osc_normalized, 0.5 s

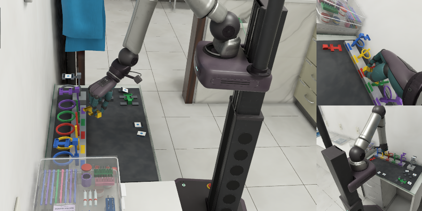R 522 175 955, 13 4 -99, 74 66 12, 5, tips 15 32 124, 16 60 125, 7 45 63, -11 43 56, -22 42 51. Base. Camera 403 1453 1812, -7 -84 -54, -100 2 9

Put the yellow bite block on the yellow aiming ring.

[0.044, 0.124, 0.179, 0.019, -0.002, 0.456, 1.00, 0.000, 0.000, 0.000, 0.000, 0.000, 0.000, 0.000, 0.000, 0.000, 0.000, 0.000, 0.000, 0.000, 0.000, 0.000, 0.000, 0.000, 0.000]
